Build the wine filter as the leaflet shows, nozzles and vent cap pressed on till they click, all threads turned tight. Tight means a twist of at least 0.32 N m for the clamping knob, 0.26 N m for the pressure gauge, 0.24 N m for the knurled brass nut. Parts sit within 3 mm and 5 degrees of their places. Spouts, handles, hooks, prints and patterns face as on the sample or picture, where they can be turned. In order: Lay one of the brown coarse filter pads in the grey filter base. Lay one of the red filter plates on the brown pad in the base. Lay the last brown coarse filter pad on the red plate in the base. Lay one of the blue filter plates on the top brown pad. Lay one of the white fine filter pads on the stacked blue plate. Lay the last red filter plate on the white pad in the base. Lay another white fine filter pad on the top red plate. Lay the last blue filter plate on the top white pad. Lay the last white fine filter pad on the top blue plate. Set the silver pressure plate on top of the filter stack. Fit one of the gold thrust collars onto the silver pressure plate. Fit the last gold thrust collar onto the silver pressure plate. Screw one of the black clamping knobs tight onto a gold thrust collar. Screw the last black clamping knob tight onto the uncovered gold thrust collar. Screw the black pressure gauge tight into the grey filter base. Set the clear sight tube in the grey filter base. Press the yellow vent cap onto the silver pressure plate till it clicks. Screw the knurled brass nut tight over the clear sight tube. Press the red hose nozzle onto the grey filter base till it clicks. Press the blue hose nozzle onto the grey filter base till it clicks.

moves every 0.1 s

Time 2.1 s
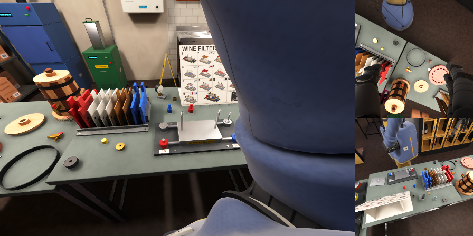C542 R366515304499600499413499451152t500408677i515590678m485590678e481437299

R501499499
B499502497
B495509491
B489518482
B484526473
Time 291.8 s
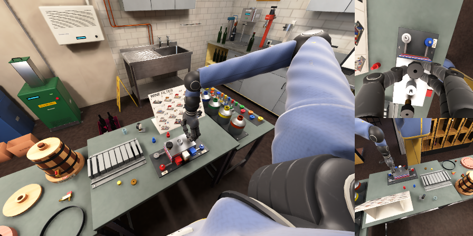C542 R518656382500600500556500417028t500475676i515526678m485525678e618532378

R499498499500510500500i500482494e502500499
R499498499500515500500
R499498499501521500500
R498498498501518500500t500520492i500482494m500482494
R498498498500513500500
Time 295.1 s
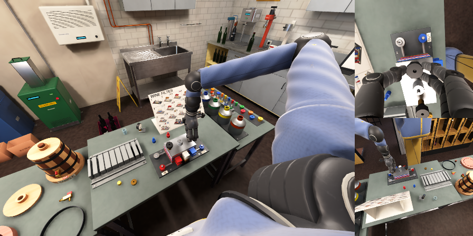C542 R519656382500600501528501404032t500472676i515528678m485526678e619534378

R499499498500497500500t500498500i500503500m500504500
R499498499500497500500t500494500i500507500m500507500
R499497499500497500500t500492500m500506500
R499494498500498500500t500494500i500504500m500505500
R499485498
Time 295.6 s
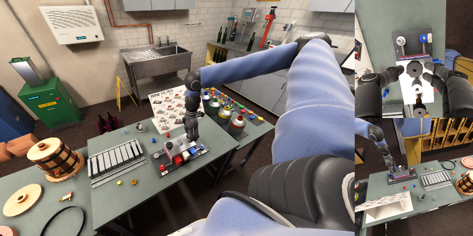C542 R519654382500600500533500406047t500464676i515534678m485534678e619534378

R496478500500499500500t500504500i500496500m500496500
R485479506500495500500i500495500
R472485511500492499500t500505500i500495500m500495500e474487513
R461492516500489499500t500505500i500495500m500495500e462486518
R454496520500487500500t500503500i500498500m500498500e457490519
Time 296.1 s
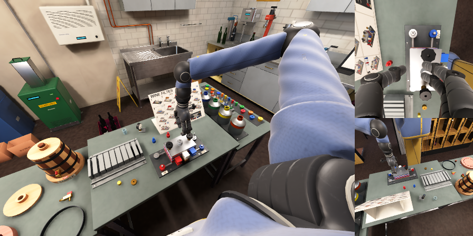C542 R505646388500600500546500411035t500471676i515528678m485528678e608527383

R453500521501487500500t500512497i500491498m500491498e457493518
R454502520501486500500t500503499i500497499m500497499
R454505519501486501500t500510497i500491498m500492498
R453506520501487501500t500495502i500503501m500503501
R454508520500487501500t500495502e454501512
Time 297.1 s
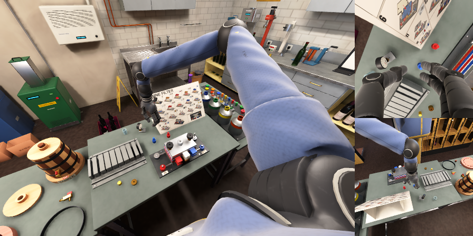C542 R453655412501600499585499447031t500473677i515526678m485526678e554526397

R454509520501486501500e453505501
R455508520502487501500e451506499
R456509520502487501500
R459509518501488501500
R472512512501492501500
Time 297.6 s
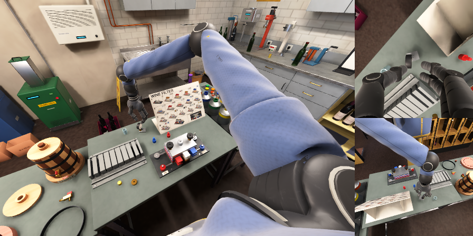C542 R430661424500600499595500469031t500472677i515526678m485526678e527529396

R486514506501496501500
R496509502501498501500
hold
hold
hold
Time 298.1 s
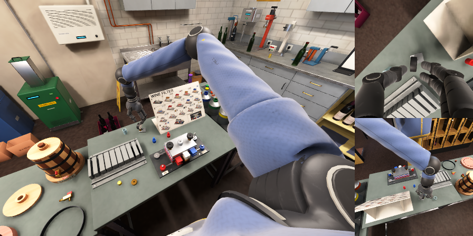C542 R428664425500600500596501472031t500472677i515526678m485526678e523532395

hold
hold
hold
hold
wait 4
R499506497500500499500
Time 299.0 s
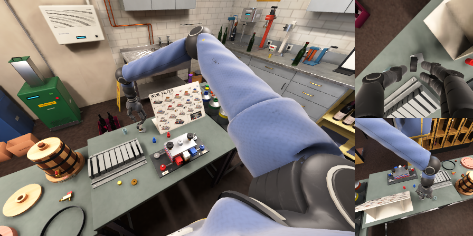C542 R428664425499600500596501472031t500472677i515526678m485526678e523532395

R498513496
R498516497
R499514498
R500511498
R500507499
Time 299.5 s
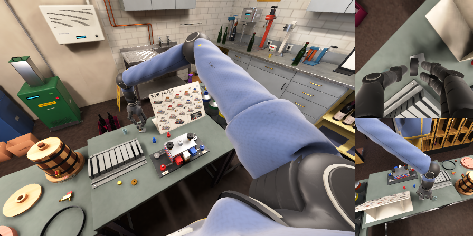C542 R428672424501600500596500472031t500472677i515526678m485526678e521537396

R500505498
R500503498
hold
hold
Rt500504500i500496500m500497500
Rt500512500i500489500m500489500
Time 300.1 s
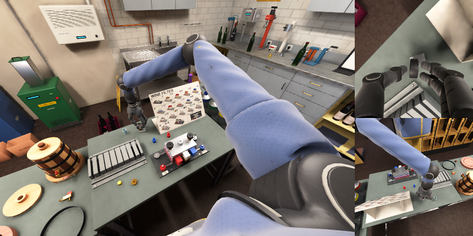C542 R428674424500600500596500472030t500473677i515526678m485525678e521538396

Ri500489500m500489500
Rt500507498i500495499m500495499
Rt500516492i500489495m500489495
Rt500526486i500481491m500481491
R499497499t500527486i500479491m500479491
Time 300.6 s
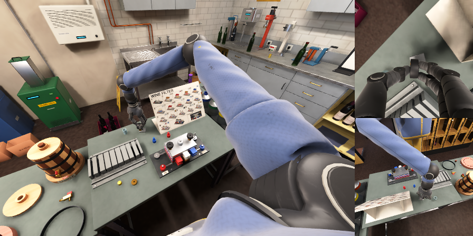C542 R428675424500600500596500472014t500482676i515519678m485519677e521538396

R499490498t500528486i500477490m500477490
R500483498i500476490
R502481496500502500500
R503482492500505500500m500476490
R507486487500509500500
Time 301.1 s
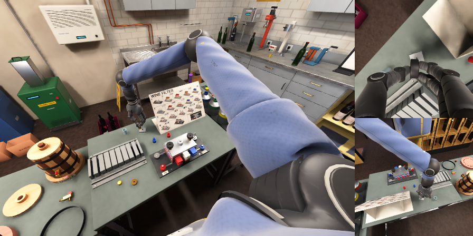C542 R428667423500600500595500468014t500482675i515519677m485519677e523534396

R512491482500513500500
R514493478500516500500e517501503
R514493476500517499500e515499502
R515493475500517499500
R515493474499517500500
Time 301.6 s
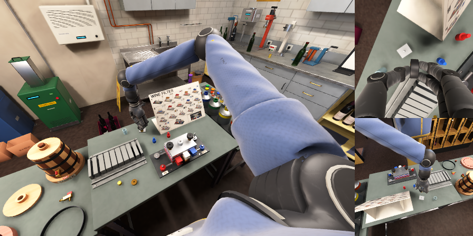C542 R436664411500600501581500442014t500482675i515519677m485519677e533533397

R515492475499518500500
R515494475500518499500
R514494475500517500500
R514494475499517500500
R516495475499518499500e515502501
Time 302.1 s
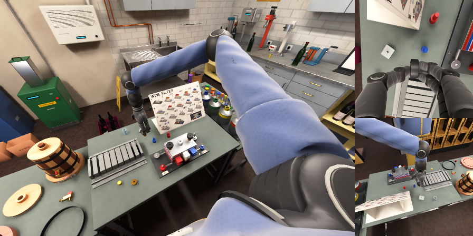C542 R444661398500600500557500418014t500482675i515519677m485519677e544535398

R515495474500517499500e514501501
R515495475500517500500e514503500
R515496475499518500500e514504500
R516497475499518500500
R516497475500517500500e511495499
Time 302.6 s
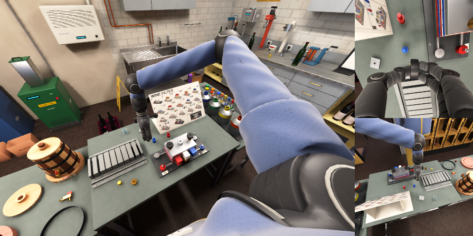C542 R453659385500600500525501403014t500482675i515519677m485519677e552535398

R516498475500517499500e506487498
R516497475499517499500e507492498
R516497475499517500500e512501499
R517498476499518500500e515505500
R516499477499517500500e513506500
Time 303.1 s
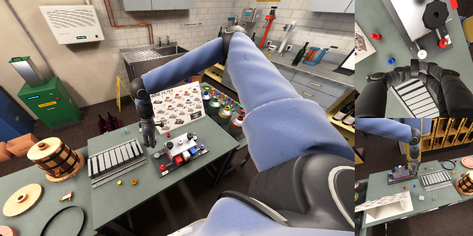C542 R462659372500600500492500400014t500482675i515519677m485519677e557532398

R514501477500516500500e509506500
R510504483500512499500
R506507489500507499500
R502505494
R501501498
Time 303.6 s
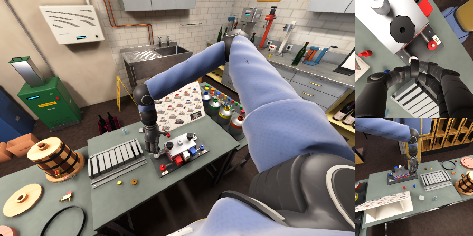C542 R467662364501600501473501404014t500482675i515519677m485519677e559535398

R500499499499500500500
hold
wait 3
R499499499
hold
hold
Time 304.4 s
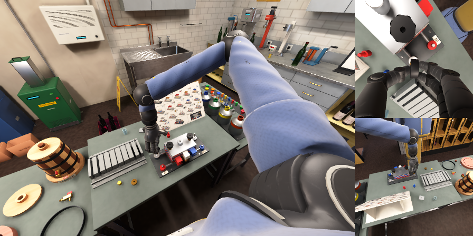C542 R467662364501600500473500404014t500482675i515519677m485519677e559535398

R499498498
hold
R499499499
R499504499499500501500
R500509499497500502500
R500508500
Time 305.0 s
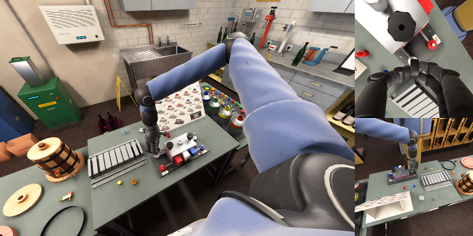C542 R467665364499600497473497404014t500482675i515519677m485519677e561538398

R500504501499500500500
R499501500
R498501499
R499502499
R500502499t500527487i500476489m500476489
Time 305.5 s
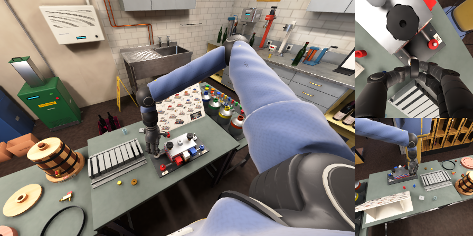C542 R466667365499600496473496404014t500482675i515519677m485519677e561539398

R500501498
hold
hold
hold
R500499499
R500500499
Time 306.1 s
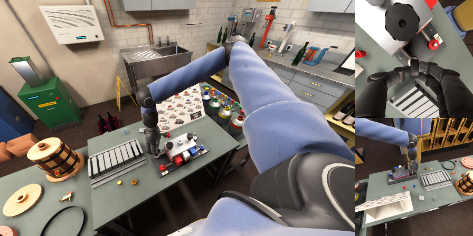C542 R466668365499600496473496404014t500482675i515518677m485518677e561540398

R500502499
R499502499
R500498499
hold
R499499498
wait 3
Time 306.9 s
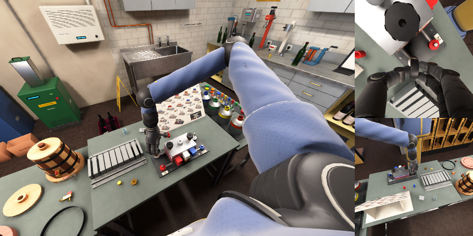C542 R466668365499600496473496404014t500482676i515518677m485518677e561540398

R499499499500519498500
R499499499501538496500t500522490i500480492m500480492
R499499498502544495500t500517493i500484494m500484494e493504502
R498499498502544495500t500511496i500489496m500489496
R498500498503535492500t500506498i500494498m500494498e479497502
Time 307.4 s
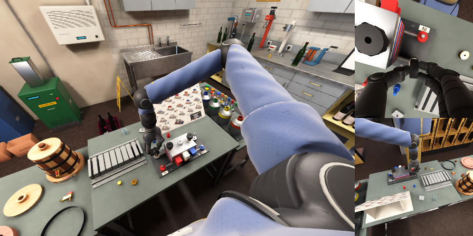C542 R466669365504600497422501438015t500481676i515518677m485518677e557543399

R498501496503517487500t500502499i500499500m500499500e454482500
R499502493503504486500t500500499i500502500m500502500e445476497
R500502491502500492500t500499499i500503500m500503500e464483496
R501501490t500499499i500505500m500504500e484490497
R500501488t500495499i500508500m500508500e487492497
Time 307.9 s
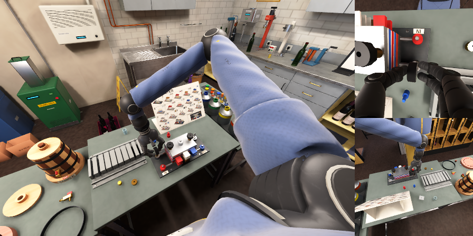C542 R467670362519598500414516451023t500476677i515521677m485521677e538533398

R497502488t500487500i500514501m500514501e488495498
R495501489t500486500
R492500486499498499500t500488500
R489499481498494499500t500496500i500504500m500504500
R484499482498491500500t500502500
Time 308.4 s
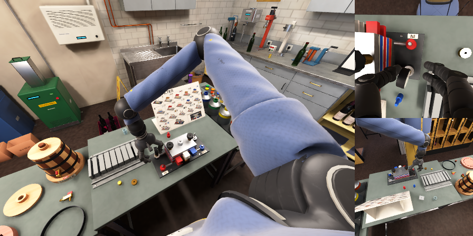C542 R463671355519598499417516447055t500457677i515534678m485534678e529532397

R479499488498490500500t500505499m500501500
R477498498498490500500t500506499
R479498508498490501500t500506499e487495496
R485499517498490501500t500504500e496495498
R495499522498490500500
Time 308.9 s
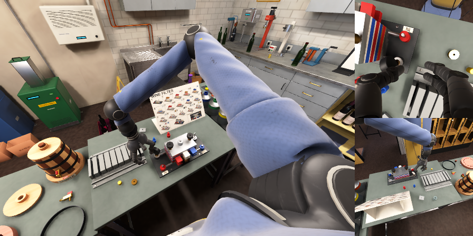C542 R453670356519598499428514432047t500466676i515535678m485535678e520531395

R507498522498490500500t500499501
R516498519499490500500t500497501
R523498511499490500500t500496501
R527498502498490500500t500495501
R526499493498490500500t500495501
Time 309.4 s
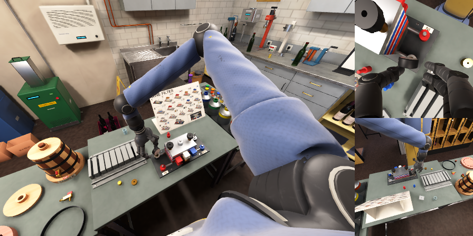C542 R462670364519598499442511419048t500465676i515535678m485535678e531529396

R523499483498490500500e515498501
R516498476498490500500t500498500e506498500
R506498473499491500500e497500500
R496498473499491500500t500501500e487502499
R487499477498490499500t500503499e481502499
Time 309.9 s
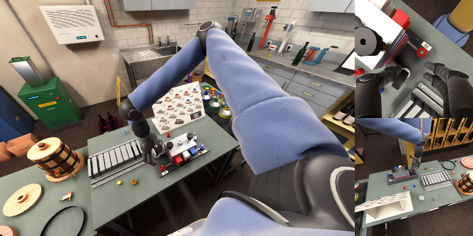C542 R468670353519598500459508409054t500459677i515535678m485535678e531528396

R481499485497490499500t500504499e477501497
R478499495498490500500t500505499
R477499506498490500500t500504500
R482499516497490500500
R491499521498490500500t500499501
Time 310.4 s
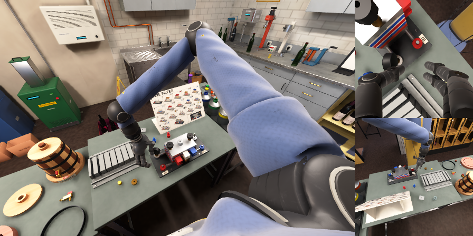C542 R458670352519598500477504403046t500467676i515535678m485535678e522528395

R502499524498490500500t500497501
R511498522498490500500t500496501
R520498517498490501500t500495501
R525498509499490501500e532504505
R528498499499491500500t500496500
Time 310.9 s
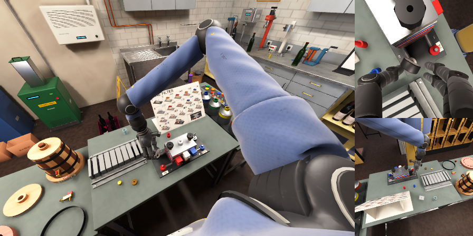C542 R465670363519598500496500400050t500463677i515535678m485535678e534527396

R526499490498491499500
R520499481498490500500
R511498476499490500500t500502499
R502498474498490499500t500503499
R493499477498491499500t500505499
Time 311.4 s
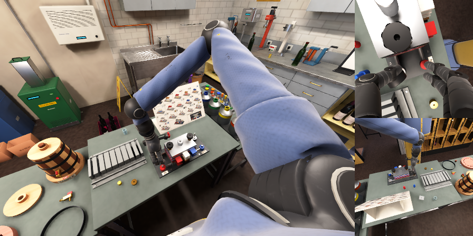C542 R474669353519598500516497401054t500459677i515535678m485535678e537527397

R484499482498491500500e478500497
R476499490497489500500t500504500
R475500502497489499500
R481500509497489500500t500499501
R491499509498490500500t500497501
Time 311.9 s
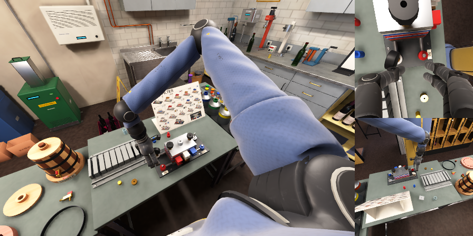C542 R465669351519598500534493406046t500467676i515535678m485535678e527526396

R499496504498492500500t500496501
R501489498t500496501
R501481496t500496501
R500475497e503473494
R500478502500496500500t500505500i500495500m500493500e502473493
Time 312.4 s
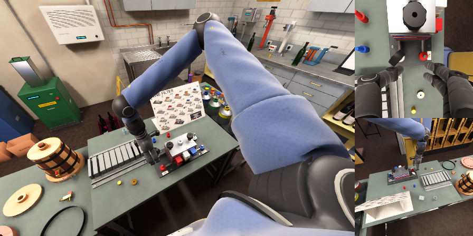C542 R465662351519598499540492409050t500463677i515535678m485535678e528519394

R500490510498489500500m500490500e508489498
R501501517497484500500t500506499i500495500m500496500e510500501
R502504521496482500500t500506499i500495500m500495500e509501501
R502504520496482500500t500505500i500495500
R501503519497482500500t500502500i500498500m500498500
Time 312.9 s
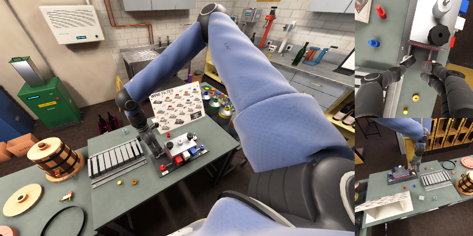C542 R466661361519598499565487425034t500471676i515528678m485526678e532515393

R501503514496477500500t500511497i500492498m500491498
R500501506494466500500t500503499i500498499m500498499e500495499
R499499500493457500500t500509497i500493498m500493498e495491497
R499498498492455500500t500496502i500502501m500504501
R500498498491454500500e497492497
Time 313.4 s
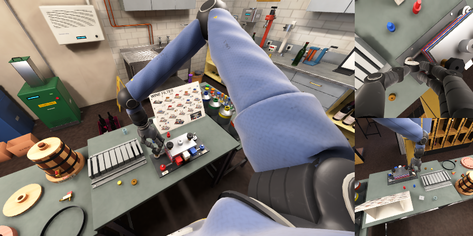C542 R466662365520598500597481484020t500479674i515522677m485521676e531512392

R500499499491454501500
R500499498491454500500m500502501e495492497
R500499498491455500500t500499500
R499498499491455500500e494491496
R500499498491454500500
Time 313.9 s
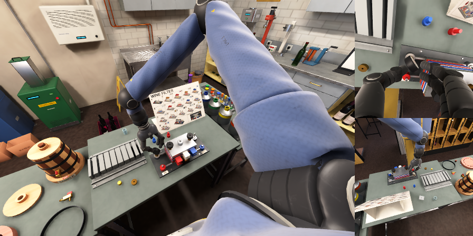C542 R466662365519598500572486568029t500474677i515525678m485526678e528507390

R500498498491454500500
R500499498491454500500e496492497
R499499499493463501500
R500498499497482500500
R500499498499496500500
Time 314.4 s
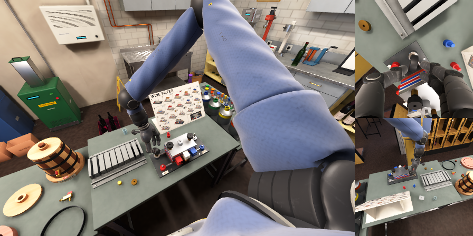C542 R466662365519598500512498599030t500473677i515525678m485526678e525503388

hold
R500499499
hold
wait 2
R500498499
hold
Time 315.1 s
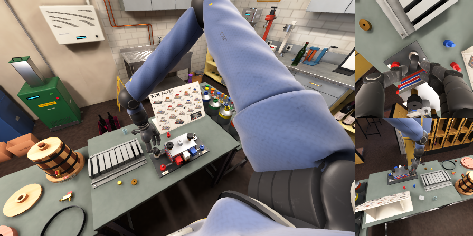C542 R466662365519598500512498599030t500473677i515525678m485525678e526503388

hold
R500499498
hold
R499499498500501500500
R499500499501502500500e506510505
R500507499502507500500e511525511
R500515499502512500500t500503500i500497500m500496500e511536514
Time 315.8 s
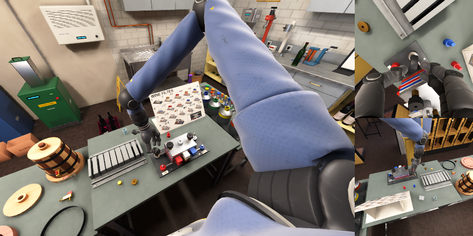C542 R466664365519598500517497598030t500473677i515525678m485525678e528508391

R499515499502510500500t500505500i500496500m500495500e509533512
R499510499501505500500t500505500i500496500m500495500e505523507
R499505498t500501500i500500501m500499500e503514504
Rt500505498i500496499m500496499
Rt500512495i500491497m500491497
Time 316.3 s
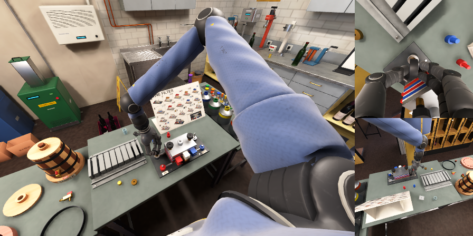C542 R466669365519598499527496596021t500478676i515522678m485521678e530518394

Rt500518493i500486495m500486495
Rt500524489i500482493m500481492
R500498499501502500500t500528486i500479491m500478490
R500498499503514500500t500528486m500477490
R500498499505527500500
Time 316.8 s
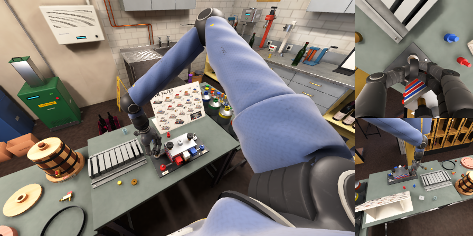C542 R466669365519598499535494593014t500481675i515517677m485518677e531519394

R500498499507533500500
R500498500507534499500
R500498500507535499500e503506502
R500498500508535500500
R500498500508534500500
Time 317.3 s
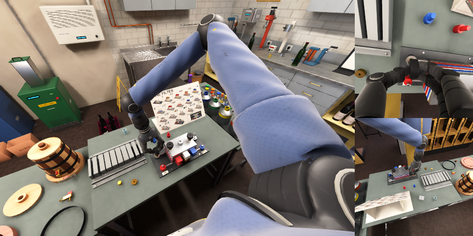C542 R466669365519598499584484551014t500482675i515518677m485518677e534523396

R500498500508534499500
R500498500508535499500e503506502
R500499500508535499500
R500499500508534499500
R500499500508534499500e502507502
